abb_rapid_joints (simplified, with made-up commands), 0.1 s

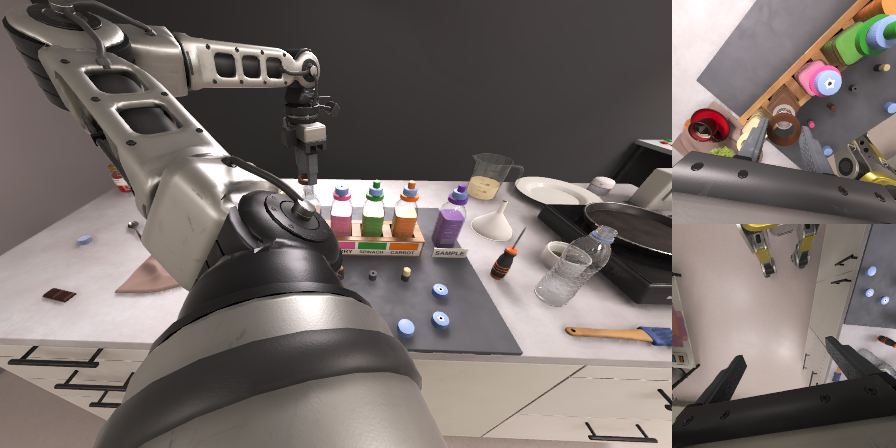R joints 136 26 -96 97 -47 100 -107, 340 -72 380, 0 0 -100, 0 100 0, 110. L joints 55 135 -63 103 -66 86 -11, 142 591 226, 0 0 -100, 27 -96 0, 43. Torso joints 475. Base. Head 74 37. Camera 64 83 463, 22 77 -60, 96 -28 0
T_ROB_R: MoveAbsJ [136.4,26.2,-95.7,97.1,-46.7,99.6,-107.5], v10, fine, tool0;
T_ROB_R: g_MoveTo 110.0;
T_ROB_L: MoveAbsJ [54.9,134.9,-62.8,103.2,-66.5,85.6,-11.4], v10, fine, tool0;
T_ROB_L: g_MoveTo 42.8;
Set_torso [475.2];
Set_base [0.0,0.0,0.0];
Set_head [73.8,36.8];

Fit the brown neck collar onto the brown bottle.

T_ROB_L: MoveAbsJ [55.3,134.3,-64.9,103.9,-67.3,83.6,-11.1], v100, fine, tool0;
T_ROB_L: g_MoveTo 33.0;
Set_base [0.1,0.0,0.0];
Set_head [73.6,36.8];
